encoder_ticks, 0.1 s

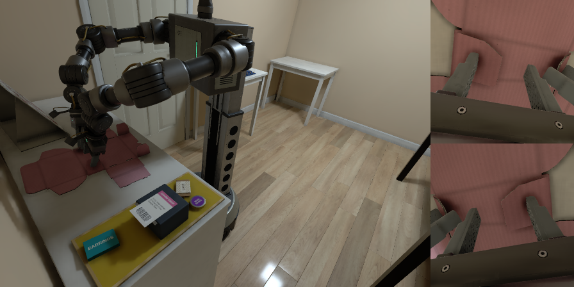R joints 85 15 -113 79 -42 0 -30, 607 -54 842, 17 36 -92, 10 -93 -34, 60. L joints 85 15 -113 84 -43 -9 -14, 596 51 843, 24 -31 -92, 10 -94 34, 60. Torso joints 765. Base. Camera 639 868 1407, -53 -64 -55, -80 59 9
3011,2222,759,2943,1576,2043,1711,60,3016,2220,758,3008,1560,1943,1883,60,765,0,0,2048

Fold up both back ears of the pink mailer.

2999,2216,756,2931,1585,2040,1705,60,3008,2211,743,2994,1577,1944,1880,60,766,0,0,2048
